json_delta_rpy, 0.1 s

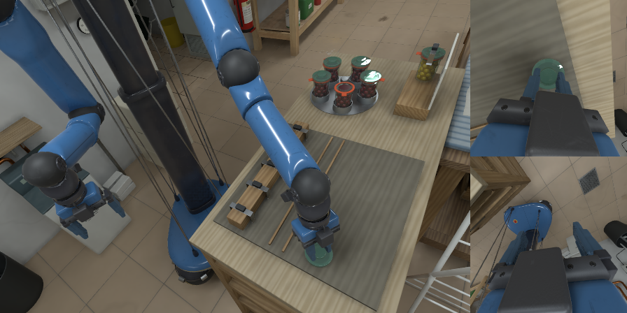R 315 -288 135, 0 0 -100, 0 -100 0, 94. L 667 143 33, 17 -2 -98, -12 -99 0, 34. Base. Camera 871 -75 719, -65 23 -73, 51 84 -19

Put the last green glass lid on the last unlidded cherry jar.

{"left": {"position": {"x": -0.7, "y": 0.8, "z": 4.4}, "rotation": {"roll": 0.0, "pitch": 0.0, "yaw": 0.2}, "grip": 0.00}}
